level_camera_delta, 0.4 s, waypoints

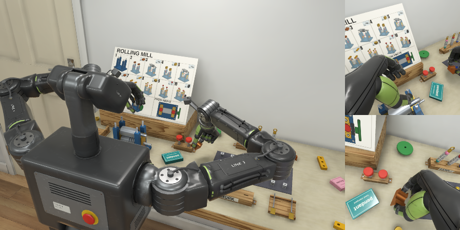R 113 722 999, -37 93 -1, 59 25 77, 14, tips 15 27 124, 15 68 125, 6 44 63, -10 42 56, -22 42 51. L -131 585 1062, 46 88 -15, -49 11 -86, 47, tips 15 -16 125, 21 -78 126, 4 -78 126, -12 -78 122, -28 -78 109. Base. Camera 821, 1 51 86, 100 -2 0

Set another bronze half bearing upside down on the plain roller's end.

R467451504494522555486t502518495i503482495m500500500r500499501l501499500 L525465495485516449492t500497500i500503500m500504500r500502500l500500500 B500500500
